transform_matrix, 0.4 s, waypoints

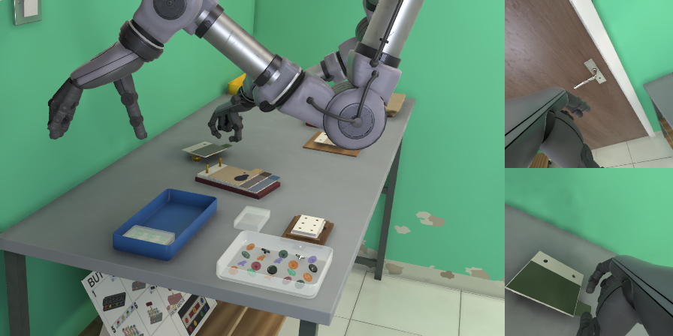R 341 -527 41, 0 0 -100, 71 -70 0, 16, tips 15 25 108, 23 68 110, 5 43 74, -11 40 66, -27 38 59. L 506 290 317, 0 0 -100, -100 0 0, 96, tips 15 12 123, 26 -105 124, 5 -106 125, -16 -106 122, -40 -102 103. Base. Camera 297 1235 626, -2 -94 -35, -100 -1 6
right matrix: 0.701 0.713 0.002 0.341 0.713 -0.701 -0.003 -0.527 -0.001 0.003 -1.000 0.041; gripper: 0.016; thumb: 0.015 0.025 0.108; index: 0.023 0.068 0.110; middle: 0.005 0.043 0.074; ring: -0.011 0.040 0.066; little: -0.027 0.038 0.059
left matrix: 0.001 -1.000 0.000 0.506 -1.000 -0.001 -0.001 0.290 0.001 0.000 -1.000 0.317; gripper: 0.096; thumb: 0.015 0.012 0.123; index: 0.026 -0.105 0.124; middle: 0.005 -0.106 0.125; ring: -0.016 -0.106 0.122; little: -0.040 -0.102 0.103
base: 0.000 0.000 0.000

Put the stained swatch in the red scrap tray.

right matrix: 0.684 0.730 0.001 0.314 0.730 -0.684 -0.001 -0.474 0.000 0.001 -1.000 0.073; ring: -0.012 0.041 0.065
left matrix: 0.001 -1.000 0.000 0.506 -1.000 -0.001 0.000 0.290 0.000 0.000 -1.000 0.318
